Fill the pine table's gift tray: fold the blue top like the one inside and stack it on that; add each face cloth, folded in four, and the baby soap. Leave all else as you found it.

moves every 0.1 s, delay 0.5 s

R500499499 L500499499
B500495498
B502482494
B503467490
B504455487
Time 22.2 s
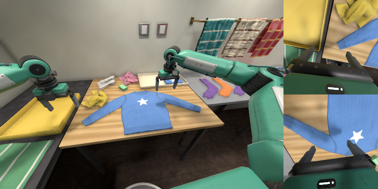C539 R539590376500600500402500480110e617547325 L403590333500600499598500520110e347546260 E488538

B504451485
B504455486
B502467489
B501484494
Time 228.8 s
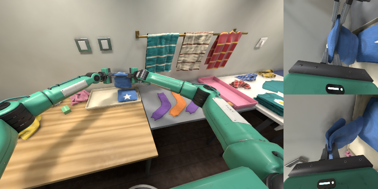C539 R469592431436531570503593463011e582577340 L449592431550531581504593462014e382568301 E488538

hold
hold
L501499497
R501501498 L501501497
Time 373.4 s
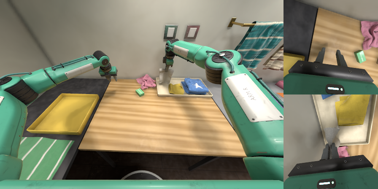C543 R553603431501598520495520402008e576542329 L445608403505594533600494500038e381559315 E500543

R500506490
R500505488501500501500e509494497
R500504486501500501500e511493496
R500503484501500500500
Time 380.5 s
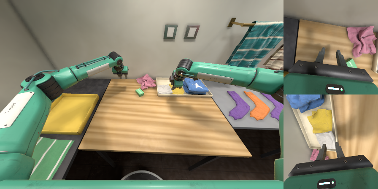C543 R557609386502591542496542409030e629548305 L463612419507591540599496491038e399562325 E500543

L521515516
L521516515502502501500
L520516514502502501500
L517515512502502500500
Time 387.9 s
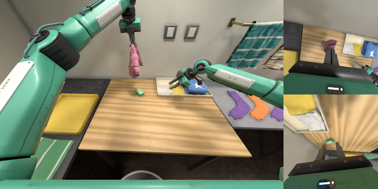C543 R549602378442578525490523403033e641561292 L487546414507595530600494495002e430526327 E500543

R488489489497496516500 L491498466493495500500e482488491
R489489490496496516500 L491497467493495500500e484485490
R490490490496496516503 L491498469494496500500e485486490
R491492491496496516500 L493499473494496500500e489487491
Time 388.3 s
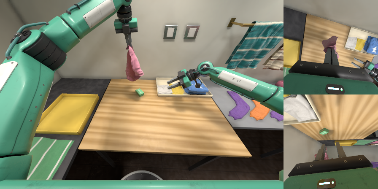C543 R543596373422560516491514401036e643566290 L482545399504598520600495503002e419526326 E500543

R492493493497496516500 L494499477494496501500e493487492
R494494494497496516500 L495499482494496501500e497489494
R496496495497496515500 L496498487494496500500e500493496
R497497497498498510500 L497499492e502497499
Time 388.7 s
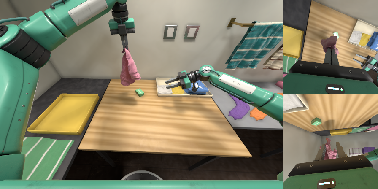C543 R539592369410543509494508401036e643573288 L479545386502599513599497509002e410522322 E500543

R498498499
L499499498500500500500
hold
hold
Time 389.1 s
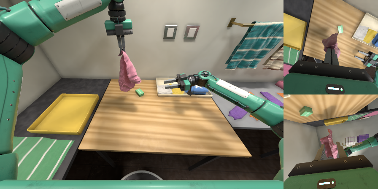C543 R535589366402517501499501400039e642582287 L476545375500600503599499516002e406516318 E500543

hold
L498500499
R498499499
hold
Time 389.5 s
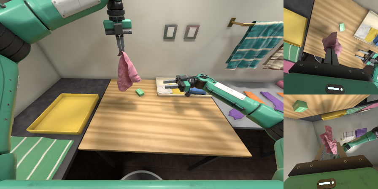C543 R535588365400508499501499400039e641586287 L475544373500600500598500518002e405515317 E500543

hold
hold
hold
hold
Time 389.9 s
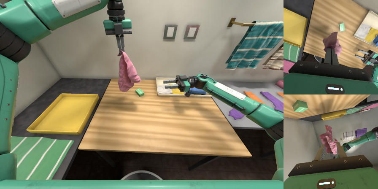C543 R535588365400508499501499400039e641586287 L475544373500600500598500518002e405515317 E500543

hold
hold
hold
hold
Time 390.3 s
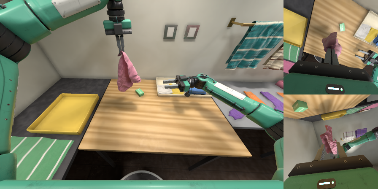C543 R535588365400508499501500400039e641586287 L475544373500600500598500518002e405515317 E500543

hold
hold
hold
hold
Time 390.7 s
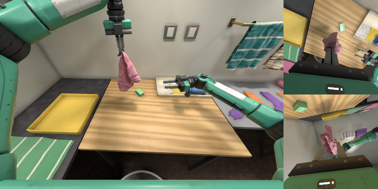C543 R535588365400508499501500400039e641586287 L475544373500600500598500518002e405515317 E500543

hold
hold
hold
hold
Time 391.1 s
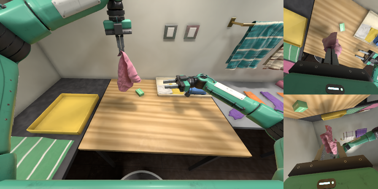C543 R535588365400508499501500400039e641586287 L475544373500600500598500518002e405515317 E500543

hold
hold
hold
hold
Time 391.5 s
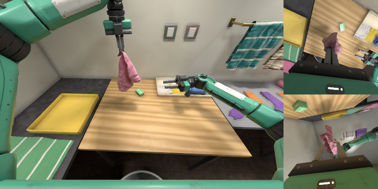C543 R535588365400508499501500400039e641586287 L475544373500600500598500518002e405515317 E500543

hold
hold
hold
hold
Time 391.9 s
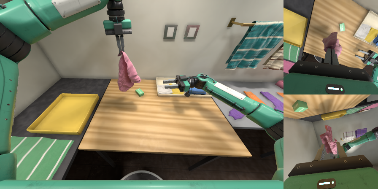C543 R535588365400508499501500400039e641586287 L475544373500600500598500518002e405515317 E500543

hold
hold
hold
hold
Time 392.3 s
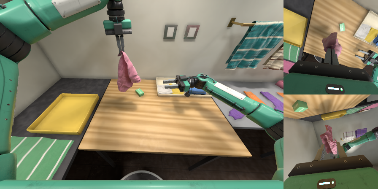C543 R535588365400508499501500400039e641586287 L475544373500600500598500518002e405515317 E500543

hold
hold
hold
hold
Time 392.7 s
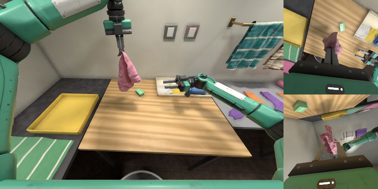C543 R535588365400508499501500400039e641586287 L475544373500600500598500518002e405515317 E500543

hold
hold
hold
hold
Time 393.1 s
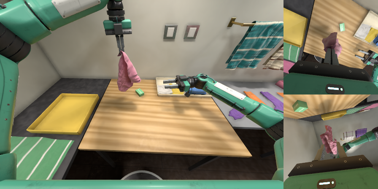C543 R535588365400508499501500400039e641586287 L475544373500600500598500518002e405515317 E500543

hold
hold
hold
hold
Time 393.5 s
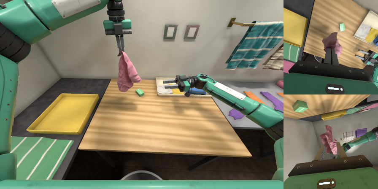C543 R535588365400508499501500400039e641586287 L475544373500600500598500518002e405515317 E500543

hold
hold
hold
hold
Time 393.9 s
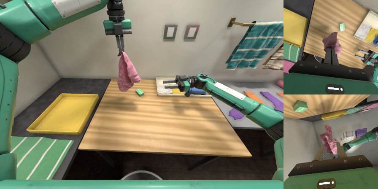C543 R535588365400508499501500400039e641586287 L475544373500600500598500518002e405515317 E500543

hold
hold
hold
hold
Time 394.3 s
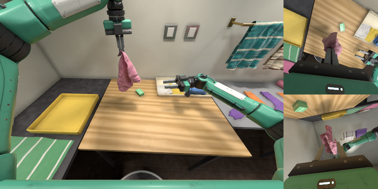C543 R535588365400508499501500400039e641586287 L475544373500600500598500518002e405515317 E500543

hold
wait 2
R498499498500505500500 L499499499500493500500
R497498497500510499500 L499499499500487500500
R496497495500511499500 L500499498500485500500
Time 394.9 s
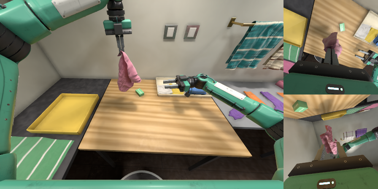C543 R535588365400508499501500400039e641586287 L475544373500600500598500518002e405515317 E500543

R495496495500512499500 L500499499500484500500
R494497495499512499500 L500499500500484500500
R494496494499512500500 L500499500500485500500
R493496494500512499500 L500499499500485500500
R492495493500512499500 L500499499500485500500e503496499
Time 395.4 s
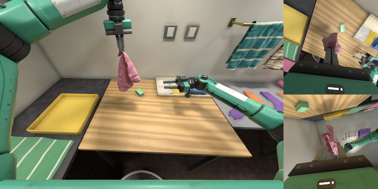C543 R534588365400509504496499400039e643585284 L475544373500600500597500525002e405515317 E500543

R492494493500512499500 L500499500500485499500
R492495493500512499500 L501499500500485499500
R491495494500511499500 L501500500500485500500
R490495493500511500500 L501500500500485500500
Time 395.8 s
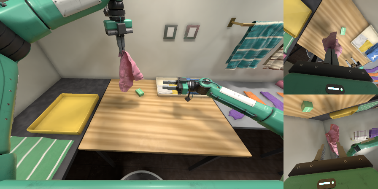C543 R532586363403510524476498403039e647582279 L476544374500600499587500549002e406514317 E500543

R491494493500511500500 L501499500500485500500
R491494494500511499500e494454514 L500499499500486500500e504500502
R491495495499511499500e490460516 L500499499500486500500e504496499
R491497495499512499500 L501499500500485500500
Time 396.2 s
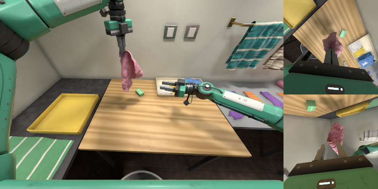C543 R529585361410512542458499409039e650575277 L476544374500600499573500568002e407513317 E500543

R491496496500512499500 L502499500500484500500
R490495496500512499500 L502499500501485500500
R489496497499512499500 L501499500501485500500
R489496498499512499500 L500499500500485500500
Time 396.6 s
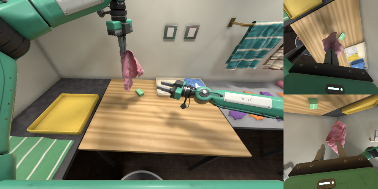C543 R525583358417511554445499416039e649557281 L477544374500600499558501581002e408512317 E500543

R489496500500510499500e477485523 L500499500500485499500
R488496502500508499500 L501499499500485499500
R486496505500507500500 L501499499500485500500
R485495508500507500500 L501499499500485500500
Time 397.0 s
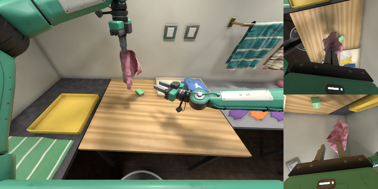C543 R521581357429513570430499429039e643545288 L478544375500600500536500593002e409510316 E500543

R484495511500507500500 L501499500500484500500e505496499
R483495513500507500500 L500499500500484500500
R483496514500507500500 L501499499500485500500
R484496514501507500500e473493519 L501499499500485500500
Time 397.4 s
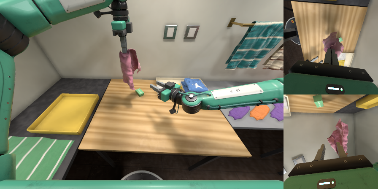C543 R517580357441515579420499440039e635539298 L479544375500600500514500599002e410509316 E500543

R486496513501507500500 L500499499500485500500
R488497511500507500500 L500499499500485500500
R490497509500507500500 L500499499500490500500
R492497506500507499500
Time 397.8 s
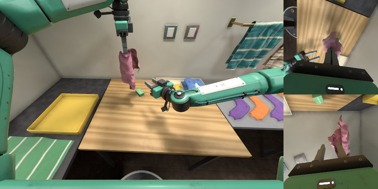C543 R511578361449515584415499448039e624536307 L479545376500600500493500600002e411508315 E500543

R495498503
R498499500500502500500
hold
hold
